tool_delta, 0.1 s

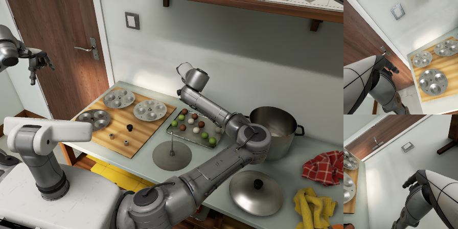R 60 686 1076, 12 82 56, -46 -45 77, 74, tips 9 -10 133, 16 112 134, 7 47 80, -11 43 71. L -546 583 962, 0 100 0, -27 0 -96, 73, tips 9 10 133, 17 -112 134, 6 -47 80, -10 -43 72. Base. Camera 1768, 0 64 77, 100 1 0

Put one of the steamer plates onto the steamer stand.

R517451535529516528501t500500500m501500501r500500500 L500500500500500500501t500500500i500500501m500500500r500500501 B500500500
